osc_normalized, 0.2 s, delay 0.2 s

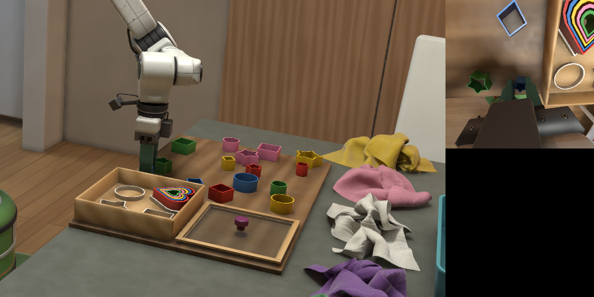R 623 -87 54, 0 0 -100, 28 -96 0, 26. Base. Camera 1384 -1466 643, -37 87 -32, 90 42 11

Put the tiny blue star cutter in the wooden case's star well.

[0.032, -0.185, 0.071, 0.000, -0.001, -0.106, 0.53, 0.000, 0.000, 0.000]
